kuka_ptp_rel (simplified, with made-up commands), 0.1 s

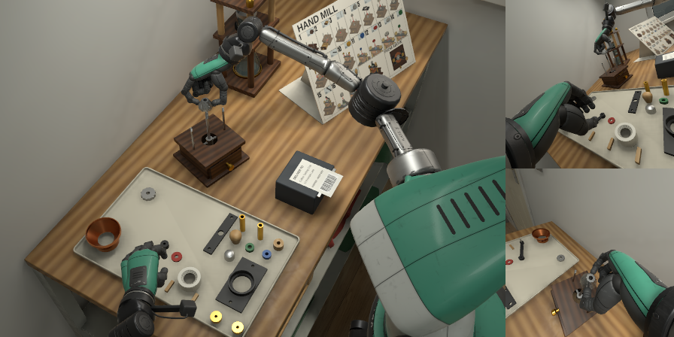R joints 116 64 -85 59 111 -75 -5, 619 -432 1050, -5 35 -93, 99 14 0, 18, tips 16 23 107, 17 68 108, 6 45 63, -10 43 56, -22 42 51. L joints 75 32 -51 86 104 -52 -26, 591 -25 980, 1 -55 -83, -41 76 -51, 16, tips 15 -32 124, 21 -62 125, 4 -62 125, -13 -63 122, -28 -65 109. Torso joints 178. Base. Camera 256 473 2004, 16 -61 -78, -97 -25 -1

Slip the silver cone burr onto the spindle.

R: GRIP(3.3)
L: GRIP(15.7)
